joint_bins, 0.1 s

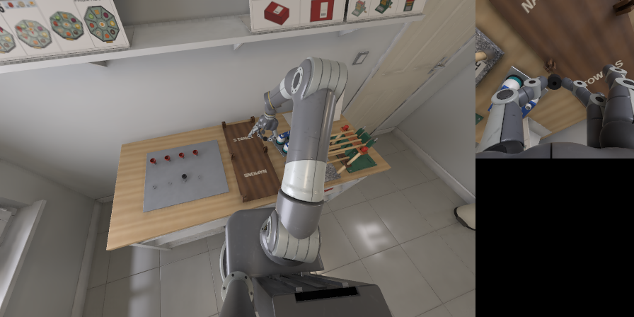R joints 15 45 10 93 -25 50 -69, 646 -75 156, -1 -1 -100, 54 84 -1, 24, tips 0 -25 175, 30 94 177, 0 22 177, -30 95 176. Torso joints 907. Base. Head -5 57. Camera 10 151 923, 54 -4 -84, -8 -100 0

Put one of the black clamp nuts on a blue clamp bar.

135 134 130 116 125 138 110 16 128 128 128 128 128 128 128 128 128 128 128 128 128 128 128 128 128 128
